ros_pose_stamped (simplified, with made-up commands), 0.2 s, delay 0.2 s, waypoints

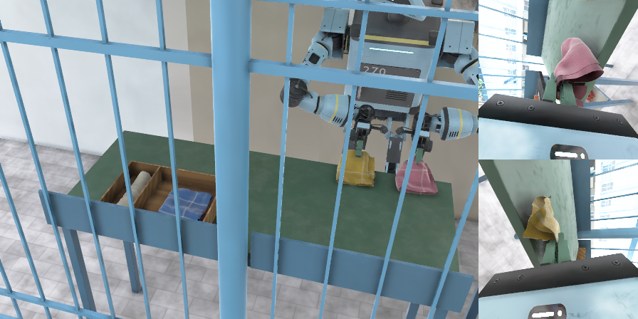R 485 -62 61, 95 0 -32, 32 2 95, 3. L 483 160 63, 95 -1 -31, -31 -2 -95, 8. Base. Camera 2156 -70 1170, -79 -22 -58, -27 96 0
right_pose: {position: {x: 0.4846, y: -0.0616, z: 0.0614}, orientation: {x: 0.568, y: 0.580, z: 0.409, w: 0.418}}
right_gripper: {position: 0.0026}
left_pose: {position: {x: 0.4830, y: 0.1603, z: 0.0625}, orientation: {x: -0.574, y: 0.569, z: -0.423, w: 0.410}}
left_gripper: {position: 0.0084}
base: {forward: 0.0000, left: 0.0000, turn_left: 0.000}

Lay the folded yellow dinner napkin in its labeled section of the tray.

right_pose: {position: {x: 0.4891, y: -0.0621, z: 0.0652}, orientation: {x: 0.578, y: 0.583, z: 0.399, w: 0.409}}
right_gripper: {position: 0.0000}
left_pose: {position: {x: 0.4862, y: 0.1607, z: 0.0670}, orientation: {x: -0.580, y: 0.577, z: -0.411, w: 0.402}}
left_gripper: {position: 0.0048}
base: {forward: -0.0005, left: 0.0006, turn_left: 0.000}
